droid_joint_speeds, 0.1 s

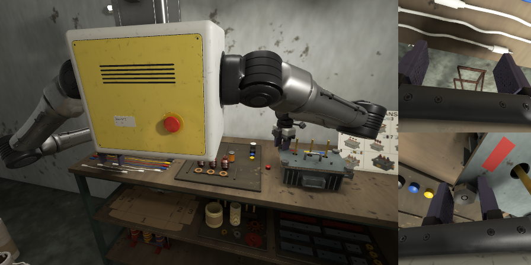R joints 45 59 -61 97 67 -81 -94, 485 -389 125, 0 0 -100, -79 -61 0, 37. L joints -18 53 -3 115 49 -86 21, 311 441 61, 0 0 -100, 0 -100 0, 94. Torso joints 463. Base. Camera -451 -207 573, 90 22 -38, 22 -97 -4

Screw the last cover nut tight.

[0.11, 0.03, -0.16, 0.00, 0.05, 0.06, -2.02, 0.61, 0.00, 0.00, 0.00, 0.00, 0.00, 0.00, 0.00, 0.00, 0.000, 0.000, 0.000, 0.00]
